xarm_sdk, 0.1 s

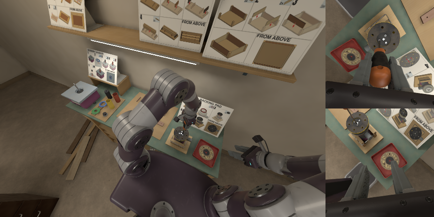R 324 -245 381, 33 47 -82, 82 -58 -1, 44. L 397 37 331, 1 0 -100, 77 64 1, 33. Base. Camera 10 29 975, 55 25 -80, 42 -91 0
right.set_servo_cartesian([323.8, -244.9, 380.5, -179.4, -35.0, 54.3])
right.set_gripper_position(397)
left.set_servo_cartesian([396.8, 37.3, 331.1, 179.5, 0.3, 130.0])
left.set_gripper_position(295)
base.move(0.0, 0.0, 0.0)

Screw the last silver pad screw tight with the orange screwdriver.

right.set_servo_cartesian([323.6, -244.9, 380.5, -179.5, -35.0, 54.4])
left.set_servo_cartesian([396.7, 37.0, 331.3, 180.2, 0.4, 158.5])
left.set_gripper_position(3)
base.move(0.0, -0.2, 0.0)
